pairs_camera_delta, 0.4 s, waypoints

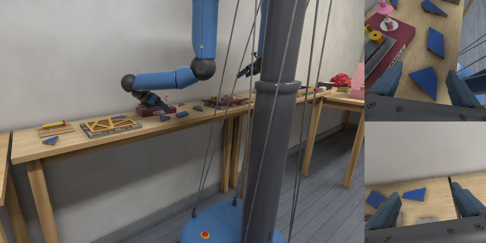R 422 -319 1479, -52 35 78, 77 -19 60, 94. L -103 -64 1064, 54 44 72, 71 22 -67, 82. Base. Camera 325, 0 -95 -31

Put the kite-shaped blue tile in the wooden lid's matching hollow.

R: position x=+0 y=+0 z=+0 | L: position x=+7 y=+20 z=+16 rotation rx=-0.1 ry=-0.2 rz=+0.0
